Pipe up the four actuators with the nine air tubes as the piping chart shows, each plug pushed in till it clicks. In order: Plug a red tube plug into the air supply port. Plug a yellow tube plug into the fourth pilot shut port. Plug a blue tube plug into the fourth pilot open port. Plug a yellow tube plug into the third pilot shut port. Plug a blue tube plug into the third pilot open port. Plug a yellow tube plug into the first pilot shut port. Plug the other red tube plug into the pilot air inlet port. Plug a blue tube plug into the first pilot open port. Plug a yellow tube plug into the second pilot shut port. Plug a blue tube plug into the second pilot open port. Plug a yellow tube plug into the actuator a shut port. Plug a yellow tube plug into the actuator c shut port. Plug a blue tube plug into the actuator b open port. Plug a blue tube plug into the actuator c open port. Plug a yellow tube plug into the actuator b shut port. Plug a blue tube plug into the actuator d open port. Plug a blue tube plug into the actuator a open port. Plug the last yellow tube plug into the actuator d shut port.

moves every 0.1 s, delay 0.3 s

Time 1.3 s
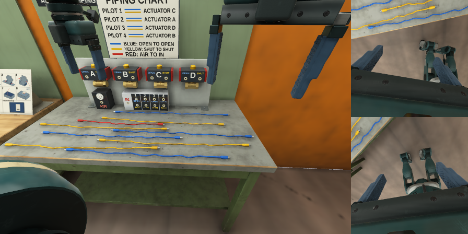C534 R531521303500600500589501455110e579481247 L439532352500600500589500455110e404491287 E527534

hold
B501501501
B504504503
B507508507
B511513511
B514518514
B518521517
B521524520
B523528523
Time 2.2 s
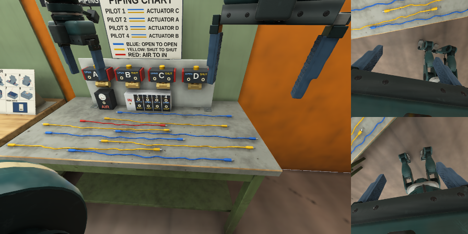C534 R531521303499600500589501455110e579481247 L439532352500600500589500455110e404491287 E527534

B525531525
B528534527
B529536529
B531537531
B531538531
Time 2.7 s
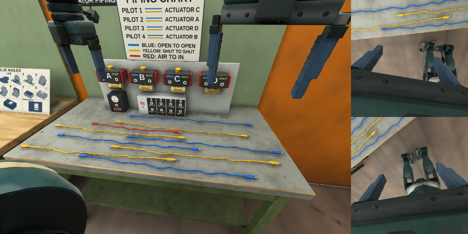C534 R531521303499600500589501455110e579481247 L439532352500600500589500455110e404491287 E527534

B532539532
B532540532
B532540532
B532539531
B531537531
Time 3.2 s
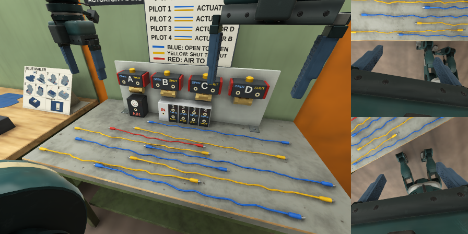C534 R531521303499600500589501455110e579481247 L439532352500600500589500455110e404491287 E527534

B529535529
B527533527
B526531525
B524528523
B521525520
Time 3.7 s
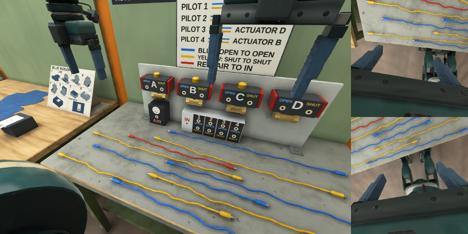C534 R531521303500600500589500455110e579481247 L439532352500600500589500455110e404491286 E527534

B517521517
B514517514
B511513511
B507509508
B504504504
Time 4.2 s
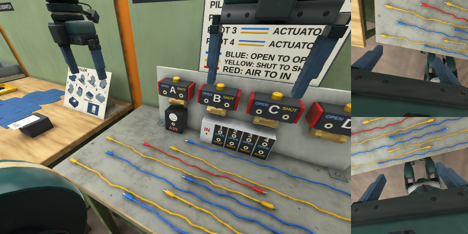C534 R531521303500600500589500455110e579481247 L439532352500600500589500455110e404491286 E527534

hold
hold
hold
hold
hold
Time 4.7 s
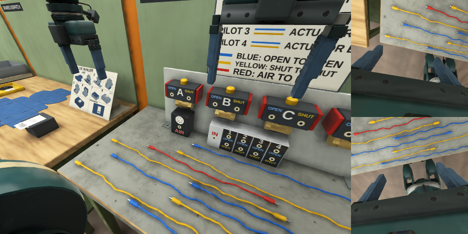C534 R531521303500600500589500455110e579481247 L439532352500600500589500455110e404491287 E527534

hold
E497501
E479507
E450516
E421525
E407529
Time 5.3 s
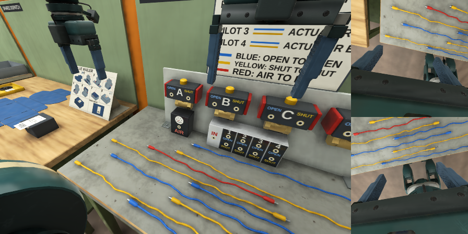C534 R531521303499600500589501455110e579481247 L439532352500600500589500455110e404491286 E527534

E415526
E442518
hold
hold
hold
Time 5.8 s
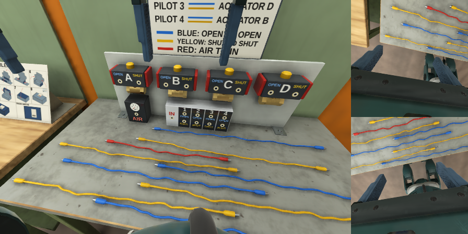C540 R502519310499600500599501490110e567478274 L399529322500600500599500490110e389488248 E506540

hold
hold
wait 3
L500501500500501500500
L500503499499503499500
L501504498499505499500
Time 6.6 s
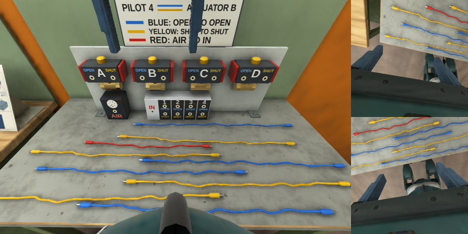C542 R494518310499600500600501500110e561478281 L389529311500600500600500500110e388488237 E500542

L501505498499507498500e498502499
L501507498499509498500e498502499
L501509497499510498500e497503499
L501510496499512497500e496505499
L502511496498514496500e495506499
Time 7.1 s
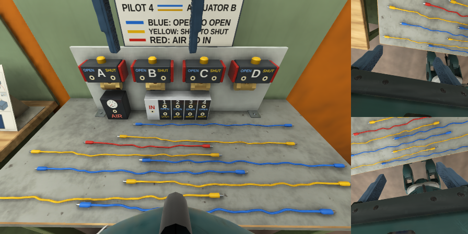C542 R494518310499600500600501500110e561478281 L390531310502600499600498492110e387489236 E500542

L502512495498515496500e495507500
L503514495499517495500e494507499
L504515494499519494500e494508499
L504515494499520494500e494508499
L505516493499522493500e493509499
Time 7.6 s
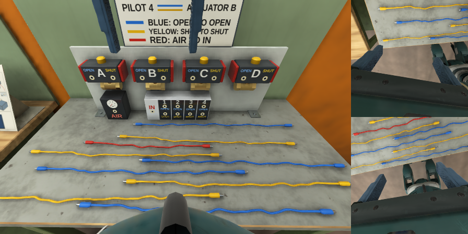C542 R494518310499600500600501500110e561478281 L390536308507600495594491467110e385491236 E500542

L506517492500523492500e493510499
L507519492500525491500e493511499
L508520492501526491500e492512500
L508523493502527491500e491513500
L507529496504528491500e491515500
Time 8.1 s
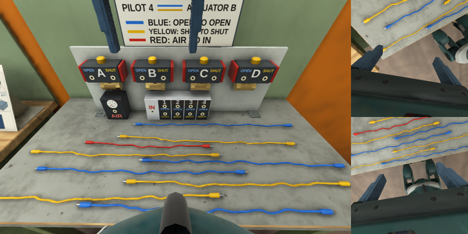C542 R494518310499600500600501500110e561478281 L393545304517598489572480433110e381496235 E500542

L502542505509528495500e489520502
L494553520515520504500e489523503
L487552532519508511500e491520503
L484544539522500513500
L485536544524498513500
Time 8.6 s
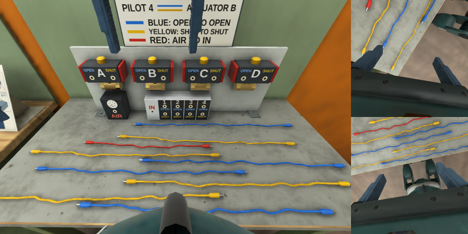C542 R494518310499600500600501500110e561478281 L396563304522597488528482406110e376504235 E500542

L490529545526499511500
L498523545528502509500
L508516543529505506500e495516502
L518508541530509502500e495515500
L526501537530512499500e495517499
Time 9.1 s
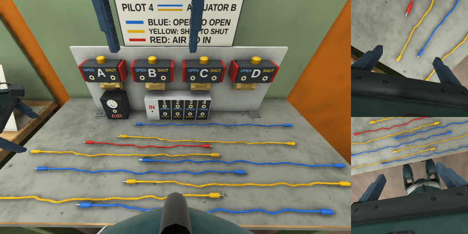C542 R494518310499600500600501500110e561478281 L389583325501596529524528407110e372514238 E500542

L533491533531516498500e495518497
L535479528531519498500e496518496
L534466524532521500500e496517493
L533458518533523503500
L537456511533525505500
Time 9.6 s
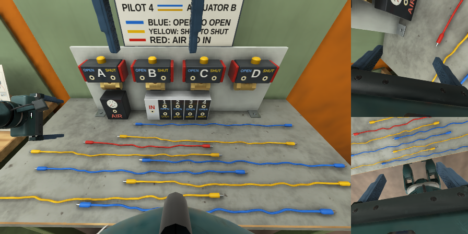C542 R494518310499600500600501500110e561478281 L401585345511567573505573432110e369523238 E500542

L542458502531526507500
L548463493530528508500
Re500500501 L552470483528530509500e499521504
L554479474526532511500
L555486467524534513500
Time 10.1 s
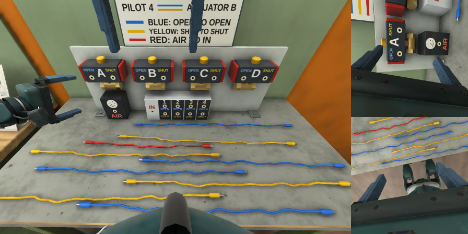C542 R494518310499600500600501500110e561478281 L421563351545522586478597487110e368533236 E500542

L552497461522534515500e501517513
Re501499500 L547506458520534516500e502513515
L540515456518534518500e502510517
L532523456517533521500e503509518
L522530458515532523500e503506518
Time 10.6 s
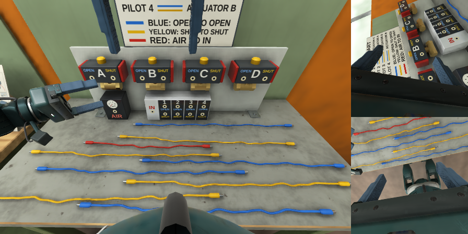C542 R494519310499600500600501500110e562478281 L449557335586506551467582547110e368544240 E500542

L513535461513530524500e504503519
L503538467512529526500e505501521
L494539473511527527500e505500520
L485538480511525528500e505498519
L477535487510522529500e505495518
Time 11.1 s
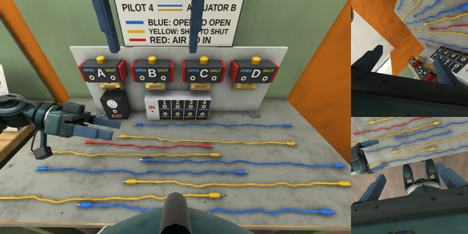C542 R494518310499600500600501500110e562478281 L463571313593537501478552583110e369547249 E500542

L471530494509519530500e505491518
L466525500509517530500e507491519
L463520505508515530500e505490516
L461514509508513529500e506488516
L461507512508510528500e506489514
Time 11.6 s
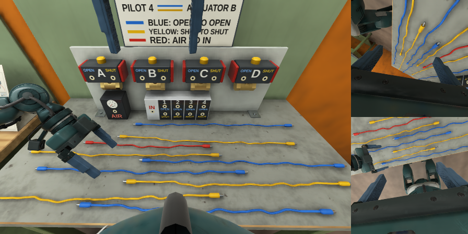C542 R494518310499600500600501500110e562478281 L452589305556580480495528596110e372545259 E500542

L462501514508508527500e506491512
L463496515507507525500e506490511
L465492515507505524500e505487509
L468489515507503522500e505487508
L472487514506503520500e504489507
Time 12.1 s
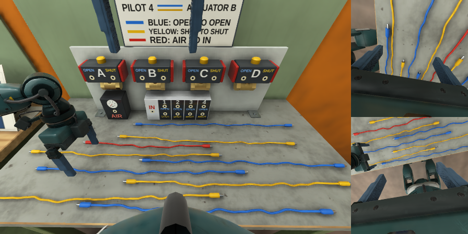C542 R494518310499600500600501500110e561478281 L432594311505599486504514599110e375540266 E500542

L475486512505502518500e503492506
L478487510505501516500e503493505
L482487508505500514500e503492504
L485488506504500512500
L488489505503500509500
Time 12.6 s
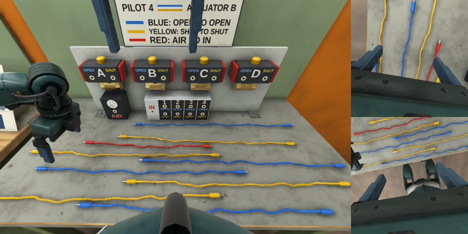C542 R494518310499600500600501500110e561478281 L416588318468595497505505600110e377534270 E500542

L491492504502500507500
L494494503502500505500
hold
hold
hold
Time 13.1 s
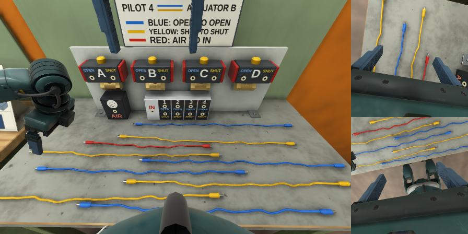C542 R494518310499600500600501500110e562478281 L409583320451587502504500600110e378531272 E500542

R503507503501504500465 L500505505500500500461e503494503
R506516507503509500460 L500511511500500500460e506491507
R512528512505515499460 L500518520500500500460
R516539516507522499460e513498497 L500526527500501500460
R520551521509528497460e509497497 L500534533499501500460
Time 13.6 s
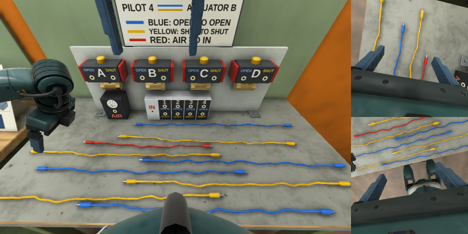C542 R495520310499600501600501496103e562478282 L409583322450587503504500600100e379530272 E500542

R524557524510532496460e502498499 L500538537500500500460
R526560524510533495460e493500501 L500538535500500500460
R526560523510533494460e483502504 L500534529501500500464
R526559522509534492500 L500525520501501500500
R527559522508534491500e478519523 L500516512
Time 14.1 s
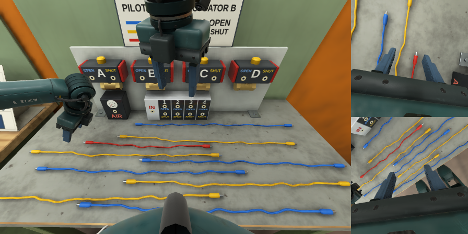C542 R505545321508599514587500451058e566478281 L409600338450587502504501600055e385532283 E500542

R527559522507533491500e487535537 L500508505
R526560521505533491500e494548544 L501503502
R525560520504531491500e499557544
R524559519503529491500e503565540
R522554517502523493500e508565532
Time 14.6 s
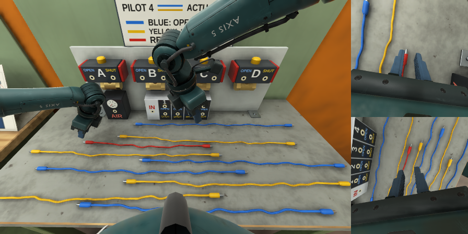C542 R519577333534593515542499409023e557486291 L409609346450587502505500600023e391537290 E500542

R518546514501516495500e509557522
R512533510501509497500e506539512
R507522507501504498500e504525506
R503510504e502512503
R502503501500500500500
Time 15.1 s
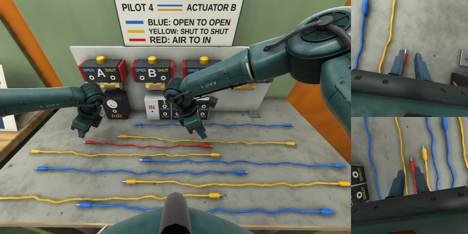C542 R530605341549587500501499400023e558517309 L409609346450587503505500600023e391537290 E500542

hold
hold
R501504498 L501505499500499500500
R503510496500501500500 L503510497
R505516494500502500500e507513502 L505516496500498500500
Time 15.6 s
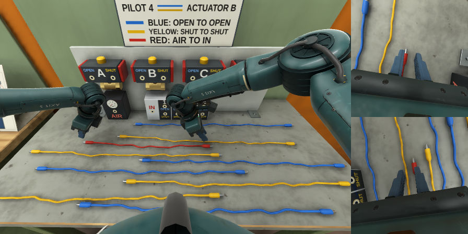C542 R532610343550586499499500400023e560524311 L409610346450587503505500600023e391537290 E500542

R506519493500502501500e511519503 L506520496
R505520495 L504520497500499500500
R502518498500501500500 L502518499
R500514499 L501514500
R500509500500500500477 L501510500500500500477
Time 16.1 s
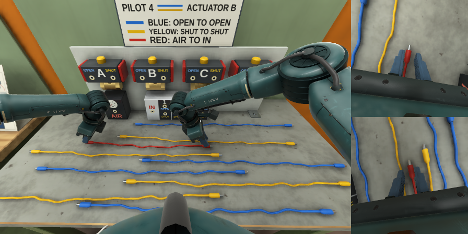C542 R534617340550587498496500400023e562529312 L411617344450587501503500600023e393540291 E500542

R500505500 L500505500
hold
hold
hold
hold
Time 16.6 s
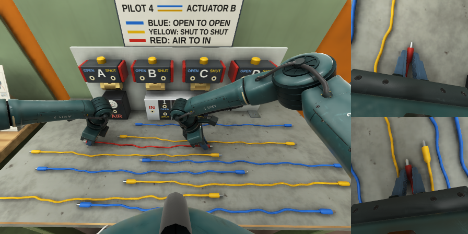C542 R534622340550587498496500400013e562534312 L411622345450586502503499600013e394543293 E500542

R500497500 L499498498
R500491500 L499491498
R499480499 L500481500500502500500
R497473496 L502473502500505500500
R491472490 L504471504500511500500
R483476483 L507473507499518500500
R474484474 L509478510499525500500
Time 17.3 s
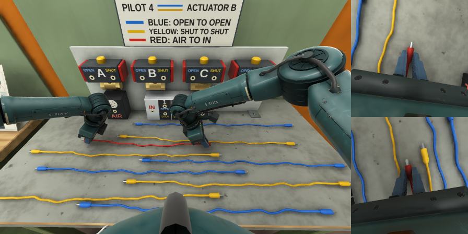C542 R534616340550587498496500400013e563531312 L411616344450586502505500600013e393541291 E500542

R467492466 L511483512500530500500
R462497461 L513489511500533499500
R460498460 L514491511499534499500
R460499459 L514492511499534500500
R461500459 L515493511500534500500
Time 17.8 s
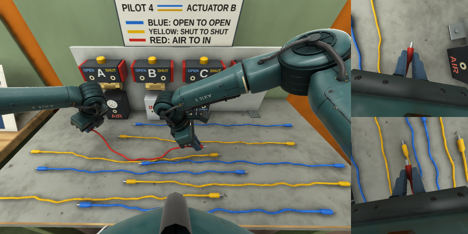C542 R521607327550587498496500400013e559524311 L416604349455586523545500589013e389535287 E500542

R462501460499499500500 L515494510500535499500
R464503463e465504492 L515494510499535499500
R471507471 L515495511499532499500e494495491
R479512479 L516498512500529500500
R488519488500500501500 L514505515500523500500
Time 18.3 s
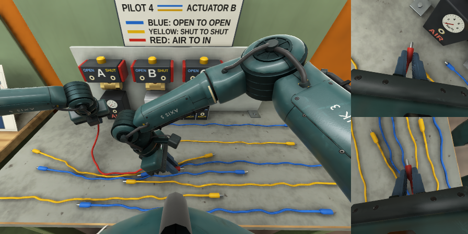C542 R501607305550586498497500400013e541526309 L424600355478586545590500544013e384533281 E500542

R494523494e493520500 L510514517500517500500
R498522498e499524502 L506520518500509500500
R499520500e501522502 L504523516500504500500
R500515501e501516501 L501519512e506504508
R500509500e501510502 L500513507e504505505
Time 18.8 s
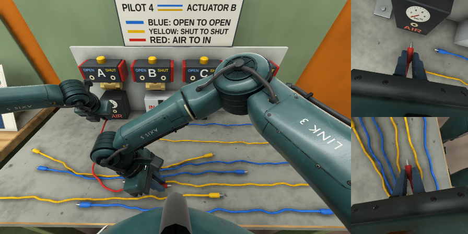C542 R493615297550587498497500400013e531532306 L430602363499586551600500502013e383533280 E500542

R500504500e501508502 L500507503e503504504
R500501500e501502501
hold
hold
R500500500500500500510 L497498505
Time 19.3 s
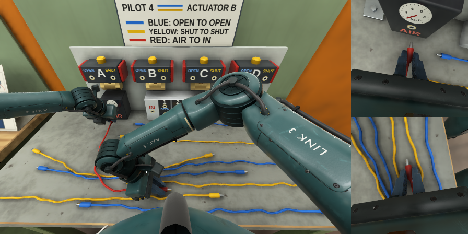C542 R493621297550587498497500400013e531540307 L431610367499586551600500500013e387536285 E500542

R499499500 L495497511501501500500
R497495500 L496497513
R496490500 L498498512501501500500
R497482503 L499499511
R501474507 L500500509501500500500
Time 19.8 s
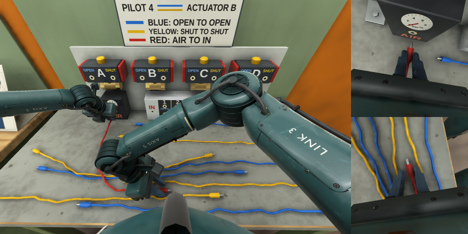C542 R492621297550587498497500400023e531540307 L429609370500586551600500500013e387536285 E500542

R511466513 L500500507
R522464518 L500500505
R535468524 L500500504
R545476528
R553486532
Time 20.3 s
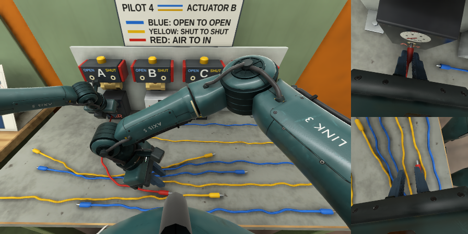C542 R494608301550587499497500400023e534533308 L429609375500585552600500499013e389537288 E500542

R555496533500499499500
R555506533
R552513532
R546518528
R537520523
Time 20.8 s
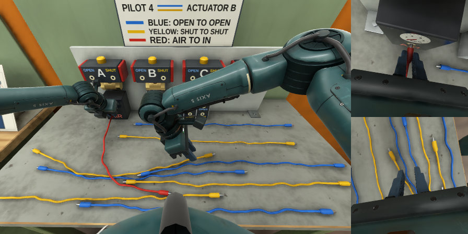C542 R520599317549587499498500400023e559524311 L429609375500585552600500499013e390537288 E500542

R527517516
R517512511
R508506505
R502503502
hold
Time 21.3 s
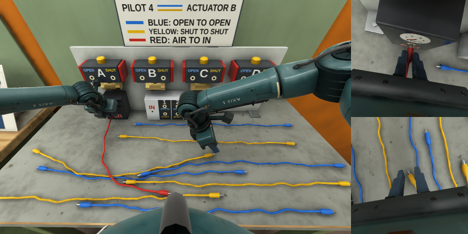C542 R540608329550587499498500400023e576527310 L429609375500585552600500499013e390537288 E500542

hold
R495504499500495500500 L500500507
R491509499500490500500 L500500511
R487515499500486500500 L500500513
R484519499500484500500 L500500514
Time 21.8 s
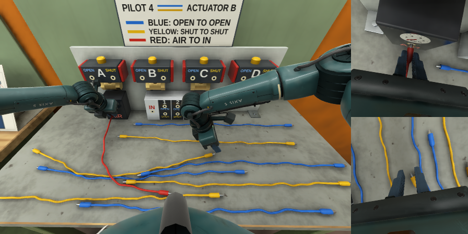C542 R541609330550587499499500400023e577528310 L429609375500585552600500499013e390537288 E500542

R487521500500487500500 L500500512
R493520500500492500500 L500500509
R497516501 L500500504
R499512501500499501477 L500500499
R500506501 L500500498
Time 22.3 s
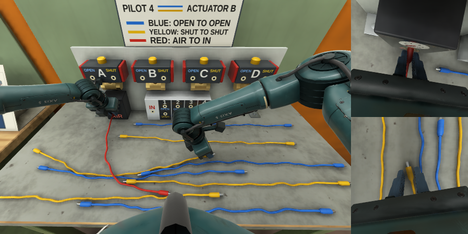C542 R535618329549586511522500402023e571532312 L429609378500586550600500499013e392537291 E500542

R501502500500500500500
L501499499
hold
hold
R500497501 L501500500500500500511
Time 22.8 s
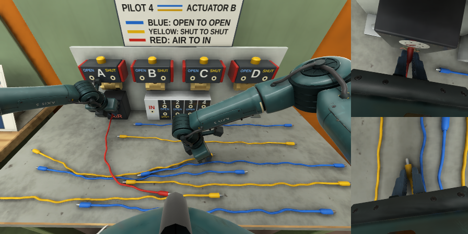C542 R534622329549587512524500403013e570535312 L429609377500585552600500499013e391537289 E500542

R500490502 L500500500
R501479503500498500500 L500496497
R501472505500494500500e504479497 L500491494
R500468509500487500500 L501486489500496500500
R499468515500481500500 L501484484500491500500
R499473521500474500500 L504485480500485500500
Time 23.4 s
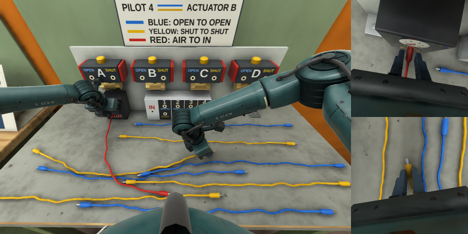C542 R534616329548587513526500404013e571532311 L429608376500585552600500499024e390537289 E500542

R498480525500468499500 L505488478499478500500
R498487527500465499500 L508494479499472500500
R497492527500465500500 L509499482500468500500e517495516
R497495527500465500500 L510502486500466500500e524496521
R497497526500465500500 L510502488500465501500
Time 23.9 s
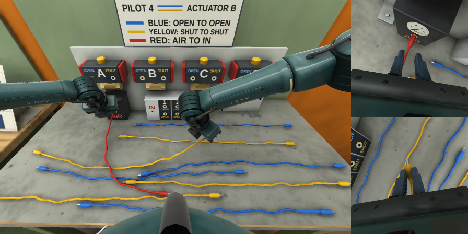C542 R534602340538587533566500425013e577521308 L431601367487586550597500526024e389533287 E500542

R497499526500466500500 L510502490500465500500
R497501527500469500500 L511503490500465500500
R497508527500476500500e509506498 L512506490500465500500
R498516526500483500500e502510502 L513509489501467500500
R498523523500491500500e496516506 L513511489501471500500
